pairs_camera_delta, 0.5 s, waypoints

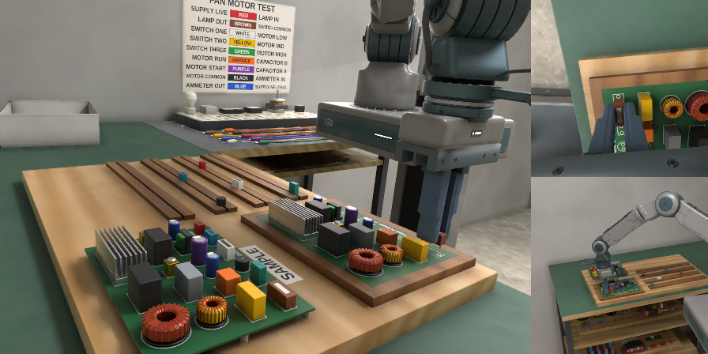R 180 54 439, -7 96 27, -82 10 -56, 9. Camera 216, 6 -96 -26

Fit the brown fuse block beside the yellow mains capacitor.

position x=+0 y=+13 z=+3 rotation rx=-0.1 ry=+0.0 rz=+0.0 grip=-9
